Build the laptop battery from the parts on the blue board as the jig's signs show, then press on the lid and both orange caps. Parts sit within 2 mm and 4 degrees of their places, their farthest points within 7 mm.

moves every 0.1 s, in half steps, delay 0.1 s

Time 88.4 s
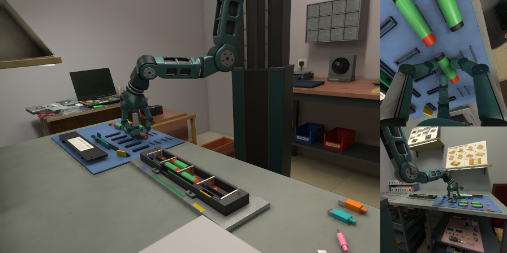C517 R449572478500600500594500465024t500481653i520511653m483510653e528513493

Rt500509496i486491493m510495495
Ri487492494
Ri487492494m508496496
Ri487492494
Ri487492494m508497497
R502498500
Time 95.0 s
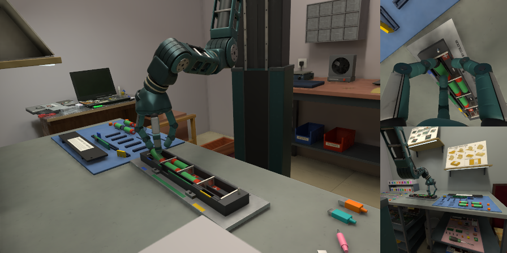C517 R475563421500600500592500461034t500474653i522513652m479512652e526508471

R502500496
R502498498
R502496500
R500492502
R500490502
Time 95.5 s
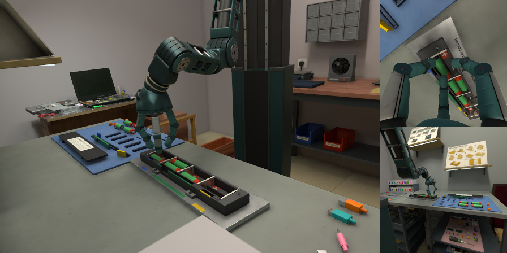C517 R475562421500600500592500461034t500474653i522513652m479512652e526508470

R500490500
R500494498
R500496498
R500496500
hold
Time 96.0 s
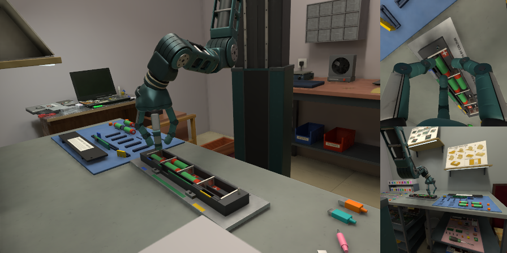C517 R475560420500600500592500461034t500474653i522513652m479512652e526508470

hold
hold
R495498514t500495500i505503500m494503501
R489496531t500492500i507504500m492505501
R478494556m493504500
R468494577
